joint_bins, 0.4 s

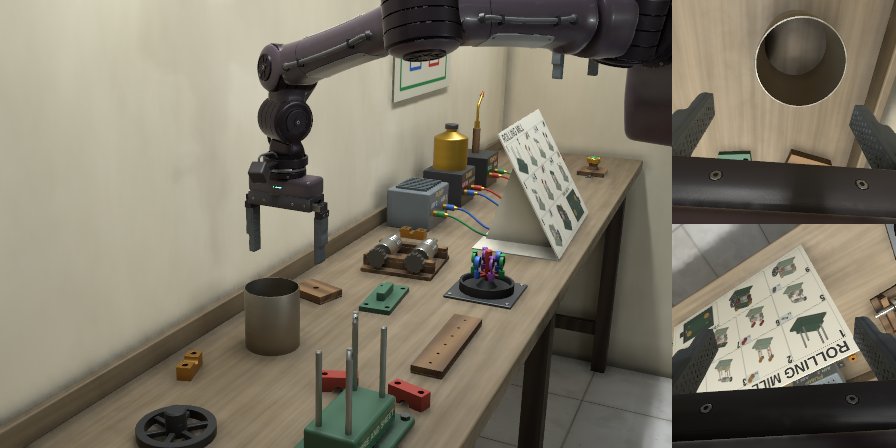R joints 143 40 -127 110 -79 36 150, 448 -211 399, 0 0 -100, 0 100 0, 110. L joints 101 76 -118 81 -72 6 29, 440 524 160, 1 -1 -100, 92 40 0, 110. Torso joints 818. Base. Camera -541 1198 554, 75 -59 -28, -62 -79 1

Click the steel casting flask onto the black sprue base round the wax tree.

128 129 128 129 128 128 128 255 115 121 125 104 141 137 115 254 128 128 128 128
